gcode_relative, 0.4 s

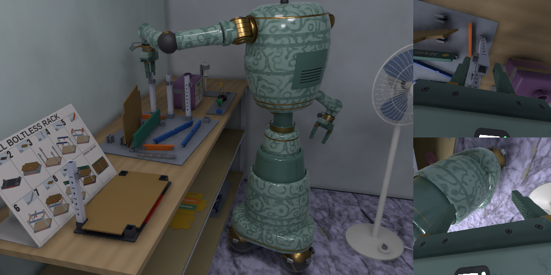R 77 -342 599, 0 49 -87, 1 -87 -49, 110. L 433 521 1037, 0 0 -100, 65 -76 0, 46. Base. Camera -1382 1201 1566, 79 -44 -42, -49 -87 -2

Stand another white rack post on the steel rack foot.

T2 G91 G1 X0.3 Y0.0 Z-7.7
